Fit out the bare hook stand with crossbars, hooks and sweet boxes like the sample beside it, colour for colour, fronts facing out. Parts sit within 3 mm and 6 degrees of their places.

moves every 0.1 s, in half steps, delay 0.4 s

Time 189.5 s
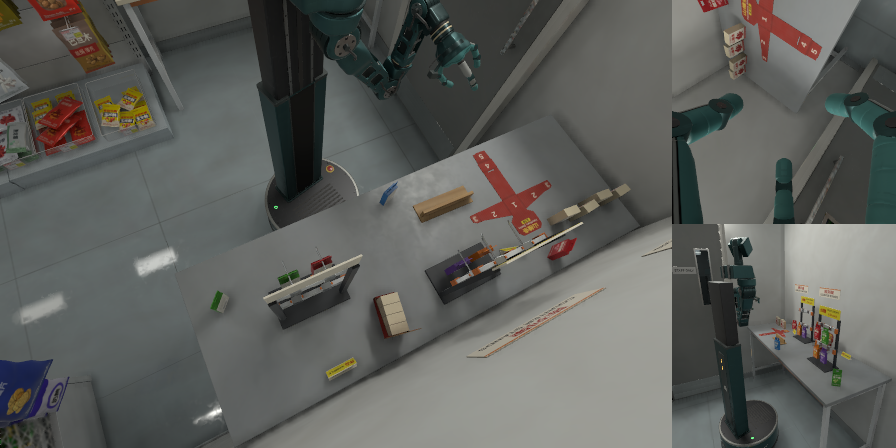C569 R616705450567573486481535592085t500449653i544526652m456525653e558733465

B512499500
B524499500
B537499503
B548500505
B558500506
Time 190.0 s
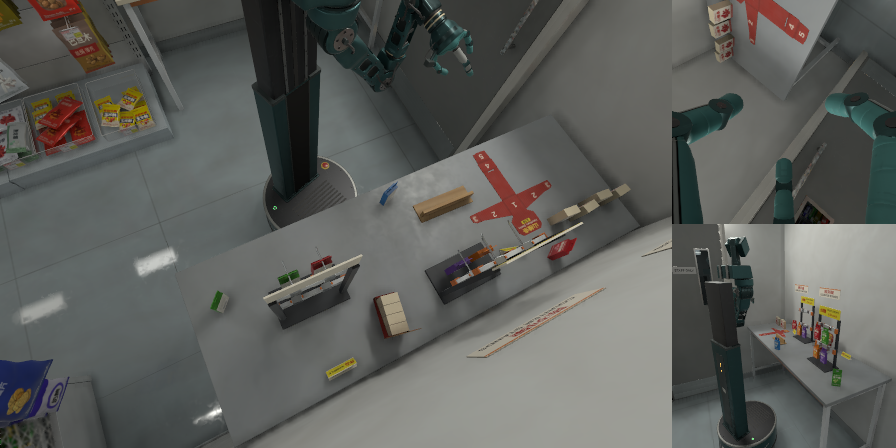C569 R614705461568573491475535590085t500449653i544526652m456525653e555733472

B564500505
B567500503
B568500503
B566500503
B561501503
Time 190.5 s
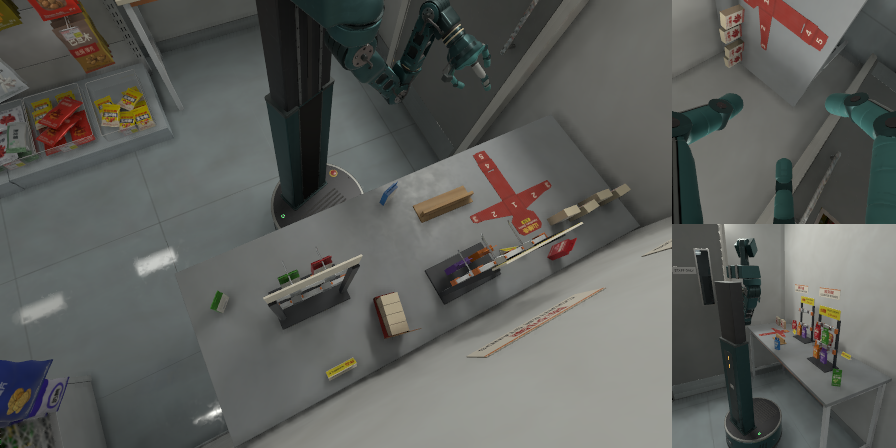C569 R628705446568573490475535590085t500449653i544526652m456525653e570733457

B553501503
B544501502
B533501500
B520501500
hold
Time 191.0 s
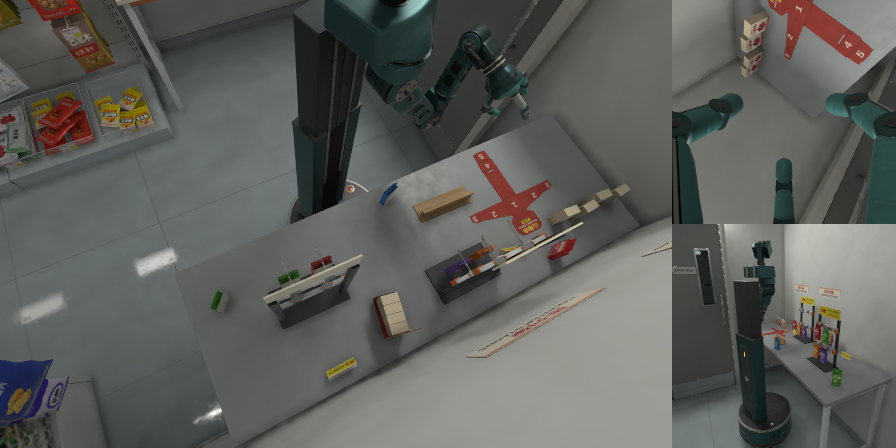C569 R653705422568573491474535590085t500449653i544526652m456525653e594733434

R493498506
hold
hold
R501500498500502500500
hold
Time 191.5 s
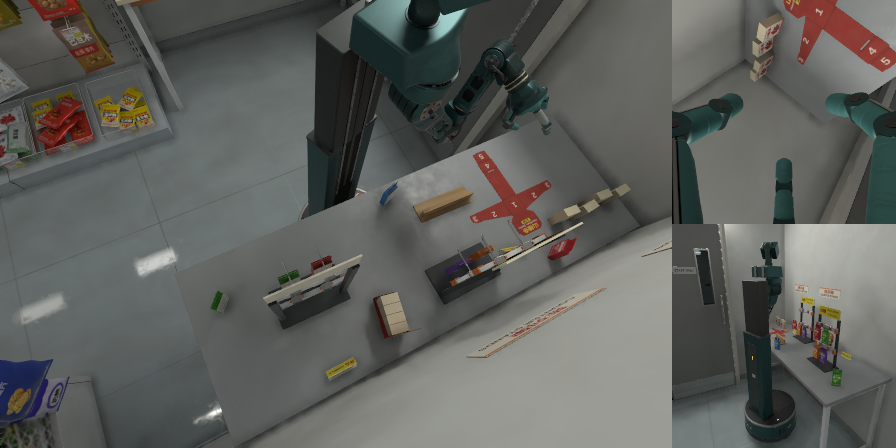C569 R664706412568573492474535590085t500449653i544526652m456525653e604733424

hold
hold
hold
R500500500
B500500500
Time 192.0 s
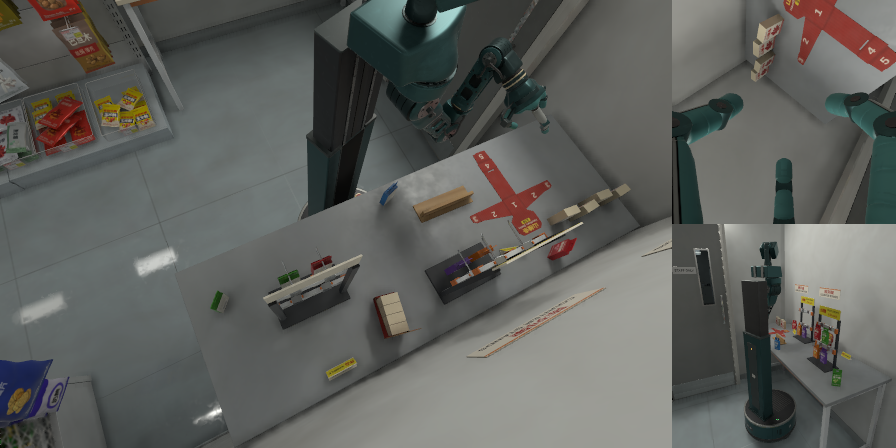C569 R663705413568573491475535590085t500449653i544526652m456525653e604733424

R501504498
R500514500e500514500
R498526500e500528502
R498540500e500540500
R500550500e495548497
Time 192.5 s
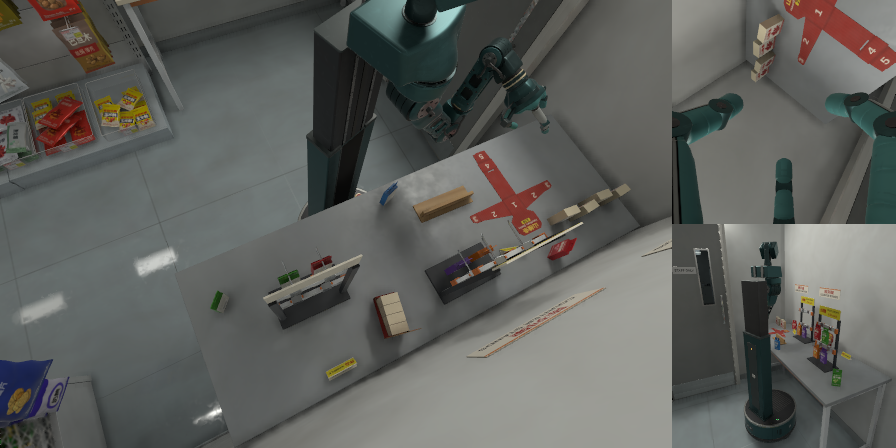C569 R663705413568573490475535590085t500449653i544526652m456525653e604733424

R500556500e490554494
R500550500e495548497
R500544500e500544500
R500542500e502544501
R500542500e502544501
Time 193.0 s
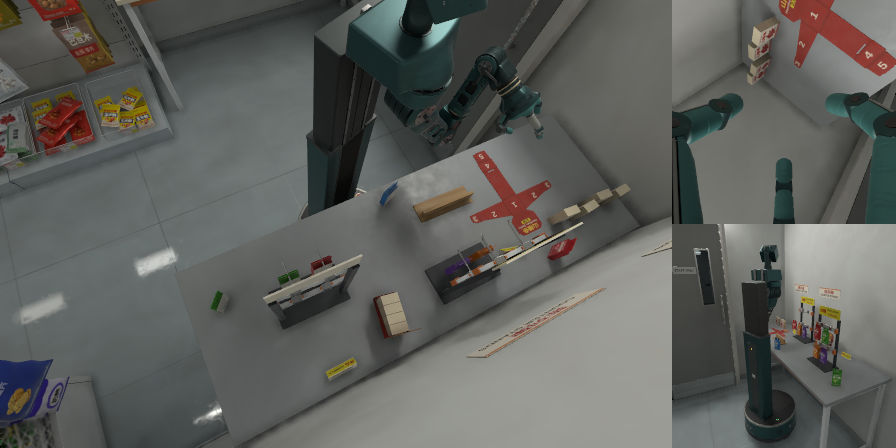C569 R663713413568573490475535590085t500449653i544526652m456525653e603741423

R500542500e502544501
R500542500e502544501
R500546500e500546500
R500546500e500546498
R500544500e500544500
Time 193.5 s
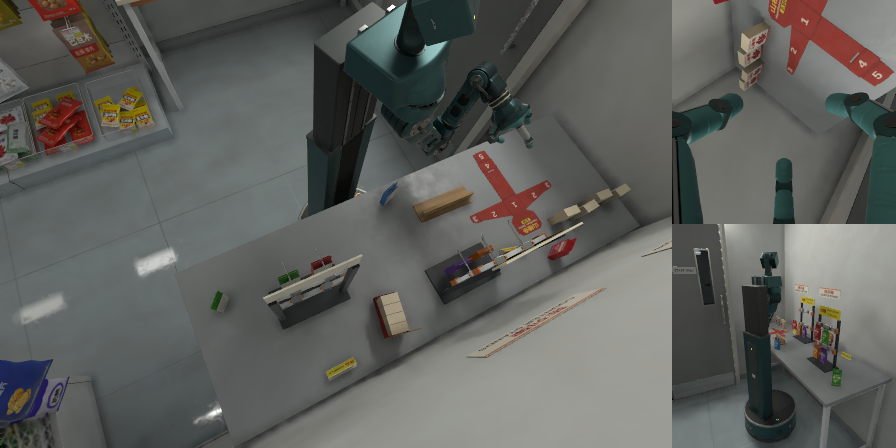C569 R663726413568573490475535590085t500449653i544526652m456525653e603753423

R500542500e502542501
R500542498e502542501
R500536498e505540503
R500526500e510530506
R500512500
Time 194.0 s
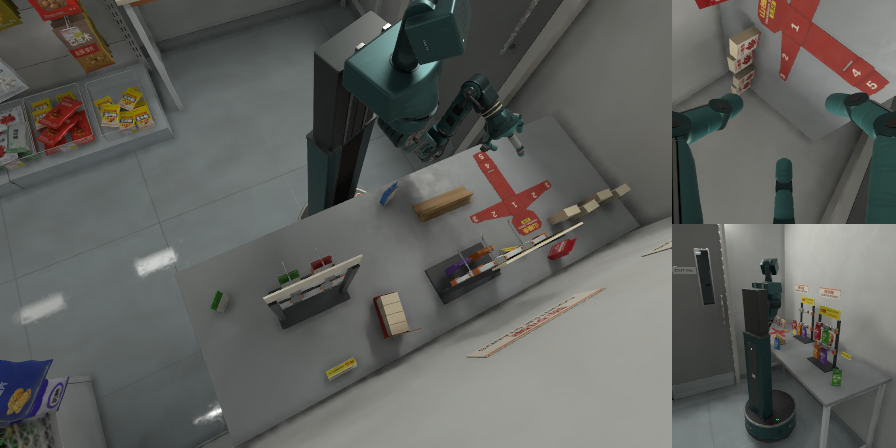C569 R663737413568573490475535590085t500449653i544526652m456525653e603764423

hold
hold
hold
hold
R516512483498504500500
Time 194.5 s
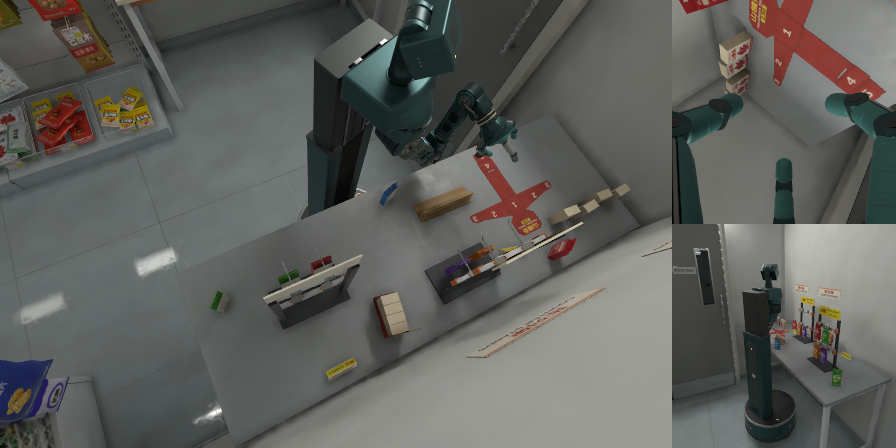C569 R663745413568573490475535590085t500449653i544526652m456525653e604773424

R534522464498510500500
R550532444496514501500
R559536433496516499500
R566540427494518500500
R566540427494518500500
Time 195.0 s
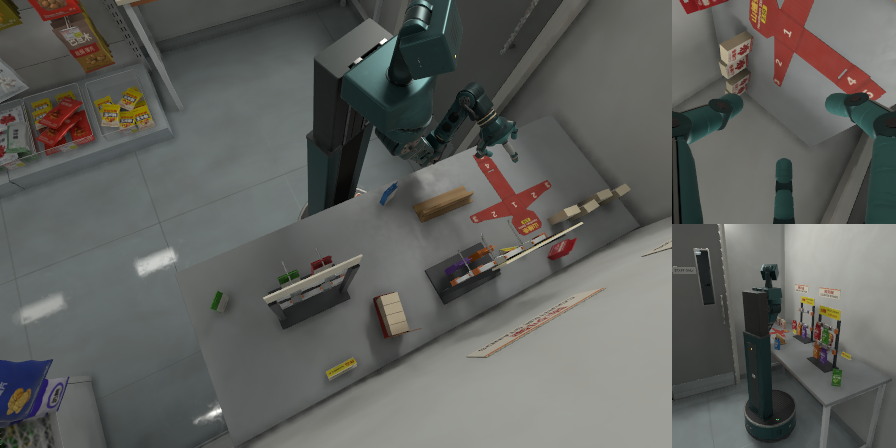C569 R664745412568573490476536590085t500449653i544526652m456525653e604773423

R566540427496518499500
R566540427495516497500
R566538426497516497500
R566536426499516496500
R565534424501516498500
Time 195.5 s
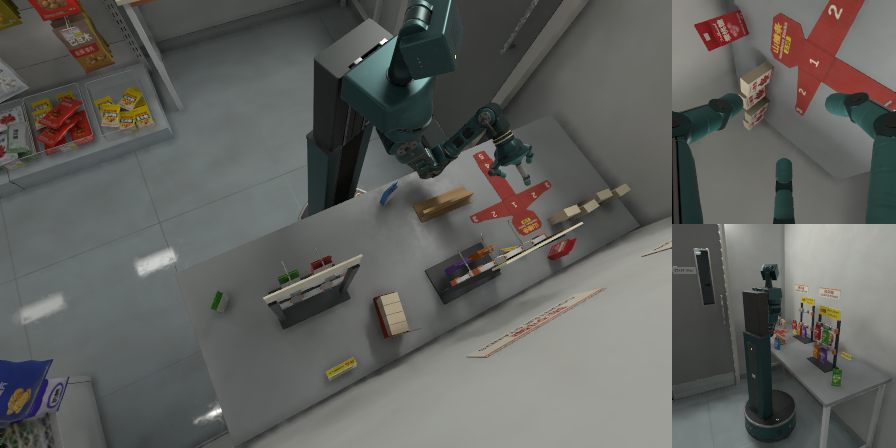C569 R679755395565573477488539591085t500449653i544526652m456525653e606775412

R565534424501514498500
R565534422503514495500
R560534421505514495500
R561536423505514495500
R560540427505512495500
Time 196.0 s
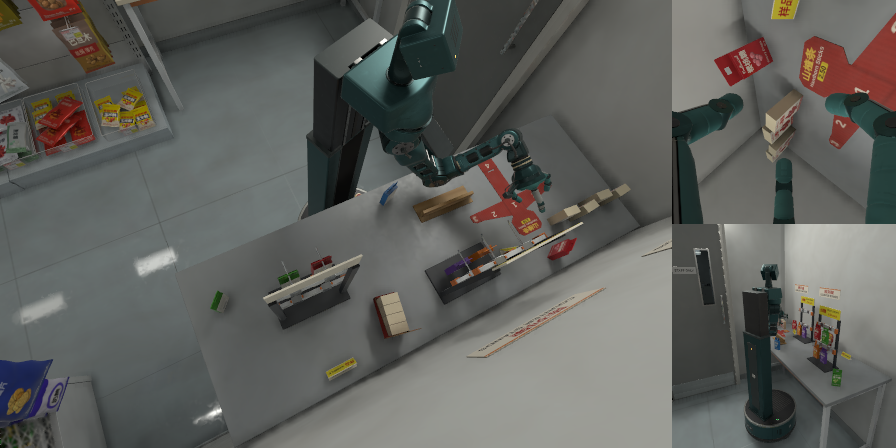C569 R695765375561572467502541591085t500449653i544526652m456525653e611774403

R548538444503508495500
R534532464503504497500
R518518483
hold
hold
